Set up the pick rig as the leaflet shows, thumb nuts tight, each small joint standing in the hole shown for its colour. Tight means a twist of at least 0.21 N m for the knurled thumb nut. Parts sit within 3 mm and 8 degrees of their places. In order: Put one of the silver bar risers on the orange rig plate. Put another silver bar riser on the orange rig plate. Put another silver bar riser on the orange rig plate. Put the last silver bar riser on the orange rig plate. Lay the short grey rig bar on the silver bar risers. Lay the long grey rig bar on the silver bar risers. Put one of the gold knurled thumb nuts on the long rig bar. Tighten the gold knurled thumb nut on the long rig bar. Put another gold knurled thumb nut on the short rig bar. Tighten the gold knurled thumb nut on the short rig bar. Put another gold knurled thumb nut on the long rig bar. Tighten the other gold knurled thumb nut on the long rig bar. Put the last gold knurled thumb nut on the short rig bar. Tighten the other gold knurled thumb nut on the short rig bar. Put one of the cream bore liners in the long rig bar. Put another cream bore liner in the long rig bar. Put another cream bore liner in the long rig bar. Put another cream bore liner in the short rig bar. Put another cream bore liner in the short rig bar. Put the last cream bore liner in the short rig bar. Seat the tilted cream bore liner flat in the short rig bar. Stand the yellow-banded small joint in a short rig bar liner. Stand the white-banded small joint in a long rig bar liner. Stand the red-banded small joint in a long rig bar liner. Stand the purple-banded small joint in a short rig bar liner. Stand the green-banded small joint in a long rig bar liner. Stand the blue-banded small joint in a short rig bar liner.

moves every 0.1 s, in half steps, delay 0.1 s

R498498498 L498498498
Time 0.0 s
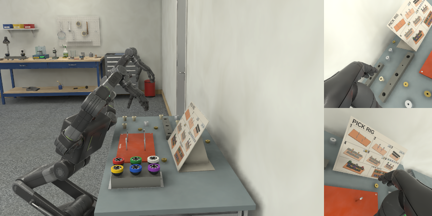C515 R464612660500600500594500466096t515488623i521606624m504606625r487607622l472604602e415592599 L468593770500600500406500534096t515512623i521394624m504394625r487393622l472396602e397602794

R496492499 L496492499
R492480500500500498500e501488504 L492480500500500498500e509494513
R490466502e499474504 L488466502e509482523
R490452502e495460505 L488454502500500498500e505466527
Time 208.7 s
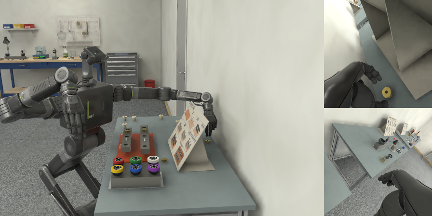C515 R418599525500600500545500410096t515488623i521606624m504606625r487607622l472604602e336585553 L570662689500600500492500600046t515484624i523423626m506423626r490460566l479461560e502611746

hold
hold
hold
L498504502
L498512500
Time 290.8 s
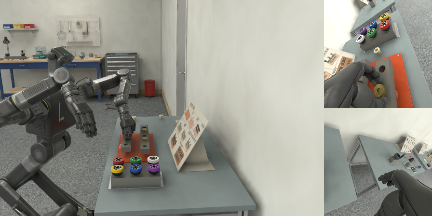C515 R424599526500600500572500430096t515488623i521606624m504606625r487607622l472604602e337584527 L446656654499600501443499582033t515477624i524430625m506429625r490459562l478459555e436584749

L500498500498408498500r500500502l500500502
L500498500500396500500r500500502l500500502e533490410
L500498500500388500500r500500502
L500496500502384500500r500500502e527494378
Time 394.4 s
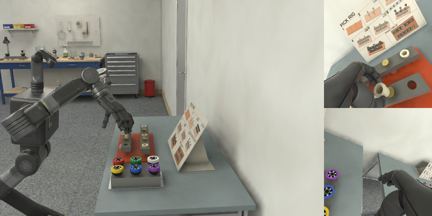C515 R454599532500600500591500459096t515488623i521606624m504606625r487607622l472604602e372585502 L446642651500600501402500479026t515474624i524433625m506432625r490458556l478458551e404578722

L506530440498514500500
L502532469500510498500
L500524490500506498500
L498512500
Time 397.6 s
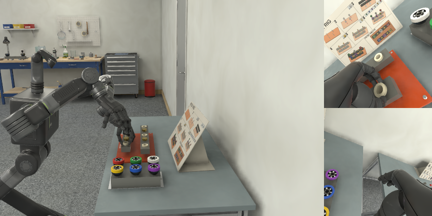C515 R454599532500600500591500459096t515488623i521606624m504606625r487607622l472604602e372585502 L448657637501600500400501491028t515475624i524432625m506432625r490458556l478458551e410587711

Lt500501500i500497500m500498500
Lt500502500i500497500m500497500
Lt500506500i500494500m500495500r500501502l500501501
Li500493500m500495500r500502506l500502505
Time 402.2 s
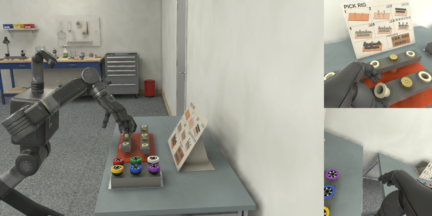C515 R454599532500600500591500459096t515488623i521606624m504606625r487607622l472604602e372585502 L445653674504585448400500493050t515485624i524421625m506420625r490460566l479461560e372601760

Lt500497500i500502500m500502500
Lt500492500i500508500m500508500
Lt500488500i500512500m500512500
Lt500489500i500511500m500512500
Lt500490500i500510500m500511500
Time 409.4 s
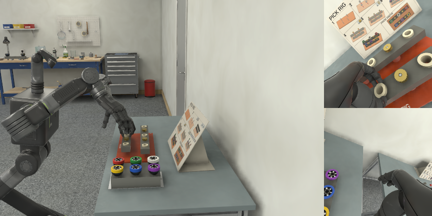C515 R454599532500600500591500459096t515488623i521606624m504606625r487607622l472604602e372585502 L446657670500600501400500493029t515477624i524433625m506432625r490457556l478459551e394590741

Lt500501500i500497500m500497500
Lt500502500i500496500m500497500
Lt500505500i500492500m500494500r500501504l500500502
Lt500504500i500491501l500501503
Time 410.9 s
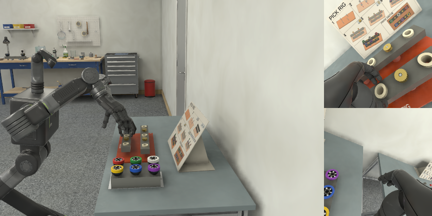C515 R454599532500600500591500459096t515488623i521606624m504606625r487607622l472604602e372585502 L446657670500600501400500493043t515482624i524424626m506424626r490459566l478460559e394590741

L498458502498500500500e491474504
L498448500e490468502
L498454500
L496468503
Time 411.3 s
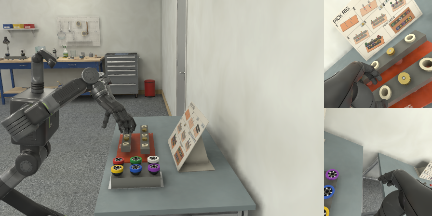C515 R453598532500600500591500459096t515488623i521606624m504606625r487607622l472604602e372585502 L445649670500600500400500493043t515482624i524424626m506424626r490459566l479461559e392585742

L498484502
L498492502
hold
hold
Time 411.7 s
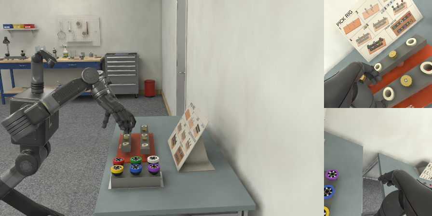C515 R454599532500600500591500459096t515488623i521606624m504606625r487607622l472604602e372585502 L445646670500600500400500493043t515482624i524424626m506424626r490459566l479461559e392584742

B501497500
B502488500
B505474501
B507461501
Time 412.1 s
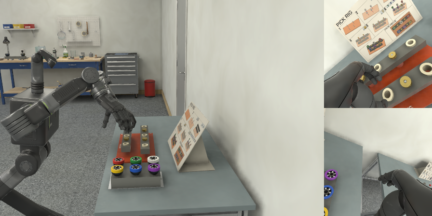C515 R454598529500600500591500459096t515488623i521606624m504606625r487607622l472604602e373585498 L446646667500600499400500493043t515482624i524424626m506424626r490459566l479461559e393584737

B509451501
B510445501
B511442502
B510445502
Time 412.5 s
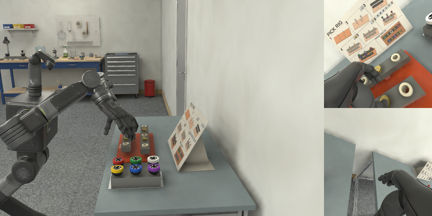C515 R460599509500600500591500460096t515488623i521606624m504606625r487607622l472604602e377585482 L451646647500600500400500493043t515482624i524424626m506424626r490459566l479461559e397584721

B509450501
B508458501
B506470500
B503484500
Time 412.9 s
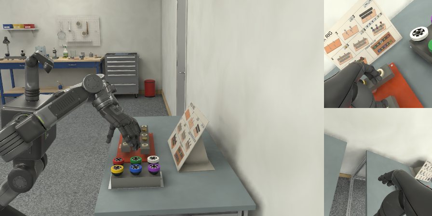C515 R466599490500600501592501460096t515488623i521606624m504606625r487607622l472604602e384585462 L456646628500600500400500492043t515482624i524424626m506424626r490459566l479461559e402584702

hold
hold
hold
hold
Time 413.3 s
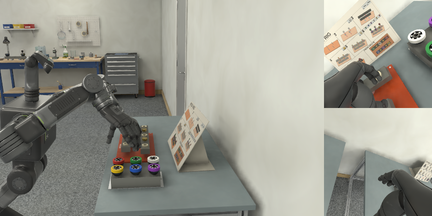C515 R466598490500600500592500460096t515488623i521606624m504606625r487607622l472604602e385584458 L457646627500600499400500492043t515482624i524424626m506424626r490459566l479461559e402584698

hold
hold
hold
hold
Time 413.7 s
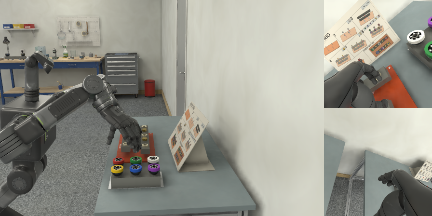C515 R466599488500600500592500460096t515488623i521606624m504606625r487607622l472604602e385585458 L457646626500600500400500492043t515482624i524424626m506424626r490459566l479461559e403584697

hold
hold
L496498491500502500500t500503500i500497500m500497500
L495498476500506500500t500509500i500491500m500491500
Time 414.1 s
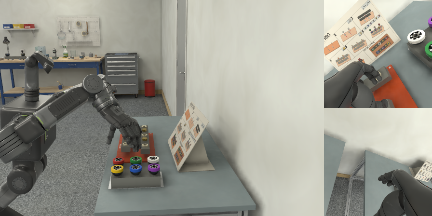C515 R466599488500600500592500460096t515488623i521606624m504606625r487607622l472604602e385585458 L457646626500600500400500492043t515482624i524424626m506424626r490459566l479461559e403584698

L491498455500512500500t500514500i500486500m500486500
L489496433500518500500t500513500i500488500m500488500
L484496409500522500500e542492443
L483496395500526500500e545486428
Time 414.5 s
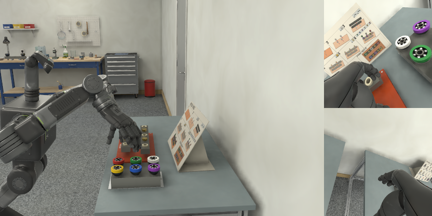C515 R466599488500600500592500460096t515488623i521606624m504606625r487607622l472604602e385585458 L456645615500600500400500502070t515496624i524410626m507410626r490459566l479461559e407584692

L482496387500528498500
L482494387500530498500
L479498386498530500500
L482496387498528500500e532498416
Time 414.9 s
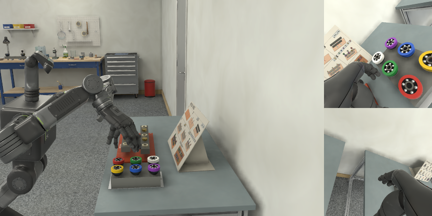C515 R466599488500600500592500460096t515488623i521606624m504606625r487607622l472604602e385585458 L452645588500600500403500525074t515498624i524409626m507409626r490459566l479461559e419583672

L484496387498528500500e528500413
L482496391500528498500e522500416
L483498403500526498500e517506421
L486496421498520498500e511508435
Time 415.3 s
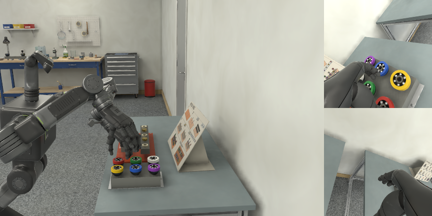C515 R466599488500600500592500460096t515488623i521606624m504606625r487607622l472604602e385585458 L449645566500600501410500543074t515498624i524409626m507409626r490459566l479461559e423583655

L491494445498514500500e506502456
L493498467498510500500
L495498487
hold
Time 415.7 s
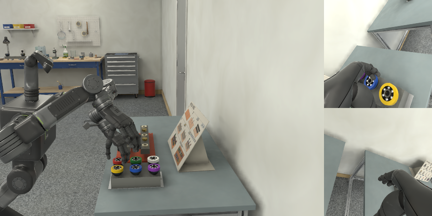C515 R466599488500600500592500460096t515488623i521606624m504606625r487607622l472604602e385584458 L448645557500600500414500550074t515498624i524409626m507409626r490459566l479461559e424583648

hold
L499504504
L499510504
L499524504
L499534504
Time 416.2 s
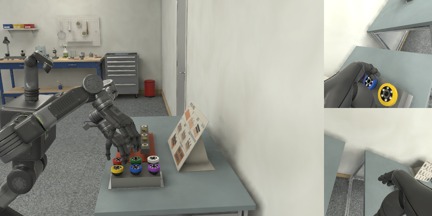C515 R466599488500600500592500460096t515488623i521606624m504606625r487607622l472604602e385584458 L448646557500600500414500550074t515498624i524409626m507409626r490459566l479461559e425585649

L499542504
L498538502t500497500i500502500m500503500
L496530503t500492500i500507500m500508500
L496518503t500488500i500511500m500512500
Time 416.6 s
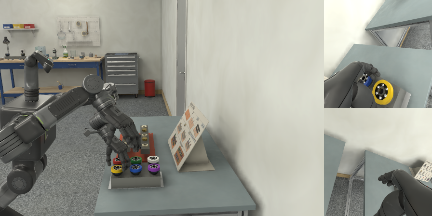C515 R466599488500600500592500460096t515488623i521606624m504606625r487607622l472604602e385584458 L448654557500600500414500550073t515497624i524410626m507410626r490459566l479461559e425589648

Lt500488500i500511500m500512500
Lt500489500i500511500m500512500
Lt500499500m500501500
Lt501492499i499503499m500505498r500500499l500499499
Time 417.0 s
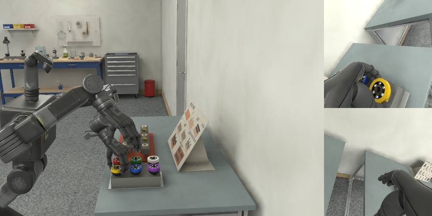C515 R466599488500600500592500460096t515488623i521606624m504606625r487607622l472604602e385584458 L448657557500600500414500550051t515487625i524422626m507421626r490459566l479461559e426591648

Lt502481497i499506499m499509497r500500497l500500498
Lt502473495i498510498m499512496l501500497
Lt502475495r500500497l501500497
L500488500500500498500t502473494i499514497m500515496r500500497
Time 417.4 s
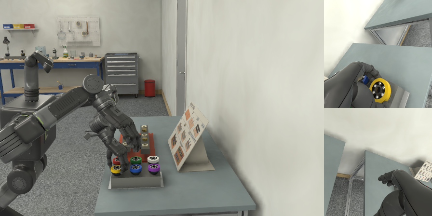C515 R466599488500600500592500460096t515488623i521606624m504606625r487607622l472604602e385584458 L447657557500600500414500550049t515486624i524422625m506422625r490459564l479461558e426591648

L500474500l500500498
L498448500i499514498r500500497l500500498e493462497
L496426503t501473494l500500498e490452502
L498402509i498513498r500500497l500499498e487450509
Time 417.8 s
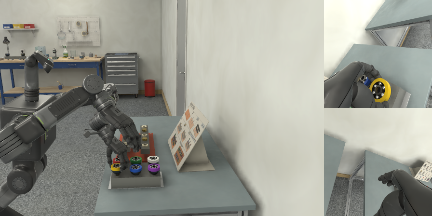C515 R466599488500600500592500460096t515488623i521606624m504606625r487607622l472604602e385584458 L448652557500600500413500550048t515485624i524423625m506422625r490459561l479461555e425587648

Re500500500 L498392519e484448520
L497404547r499499497l500499498e480454543
L497428578e476466574
L496460603e474486593
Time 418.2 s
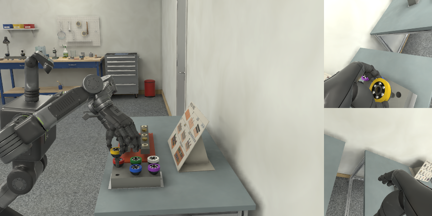C515 R466598488500600500592500460096t515488623i521606624m504606625r487607622l472604602e385585458 L448633561501600500414501550048t515485624i524422625m506422625r490459558l479460552e422577654

L496480613r500499499l500499499e467496602
L495494617
L496496615
L497498617
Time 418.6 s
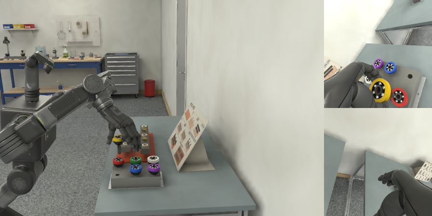C515 R466599489500600500592500460096t515488623i521606624m504606625r487607622l472604602e385585458 L447628584501600499414501550048t515485624i524422625m506422625r490458556l478459551e415576676

L496500615e441522595
L499504616e434522591
L498506615e429528585
L500510614e425528576
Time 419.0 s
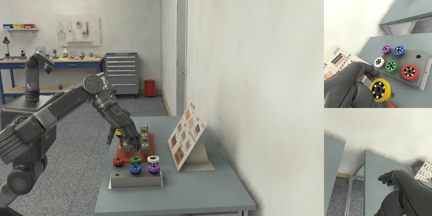C515 R466598488500600500592500460096t515488623i521606624m504606625r487607622l472604602e384584458 L447629610501600499414501550048t515485624i524422625m506422625r490458556l478459551e399583701

L501518608
L505516595
L503518577
L503512555
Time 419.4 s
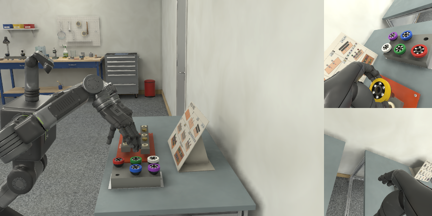C515 R466598489500600500592500460096t515488623i521606624m504606625r487607622l472604602e385585458 L448633631501600499414501550048t515485624i524422625m506422625r490458556l478459551e385590713

L500506533502498500500t500473494r500499499
L499500515
hold
hold
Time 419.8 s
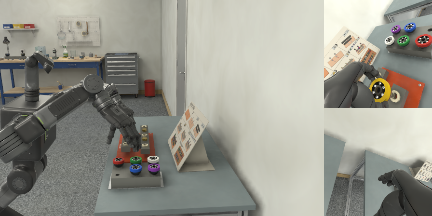C515 R466598489500600500592500460096t515488623i521606624m504606625r487607622l472604602e385585458 L448635637501600500413501550048t514485624i524422625m506422625r490457556l478459551e382591715

hold
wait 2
L498494498
hold
hold
